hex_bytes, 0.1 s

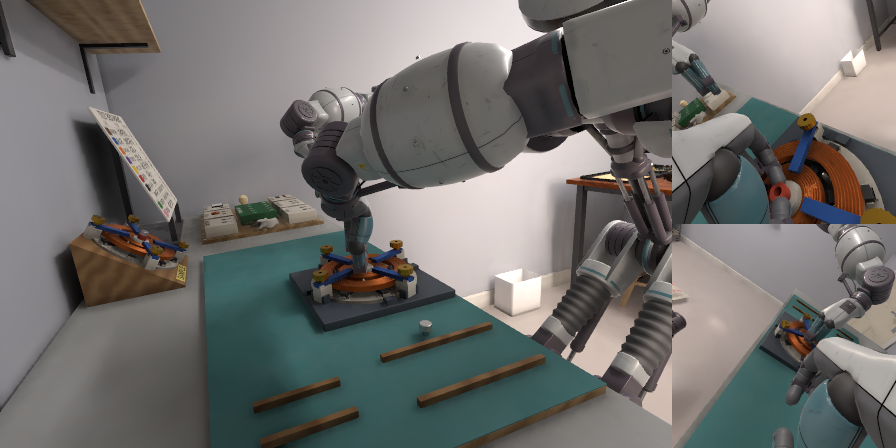R -42 189 983, 0 100 0, 33 0 -94, 17, tips 24 32 133, 25 84 135, 9 54 92. L 24 260 672, 0 100 4, -5 4 -100, 4, tips 23 -39 131, 27 -73 134, 9 -55 79. Base. Camera 313, -2 25 97, 100 9 0

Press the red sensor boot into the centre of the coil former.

800800800800800800DBE8008008008008008008008008007FC7FF7D0800800800FFF800800800800800800800800800800800800
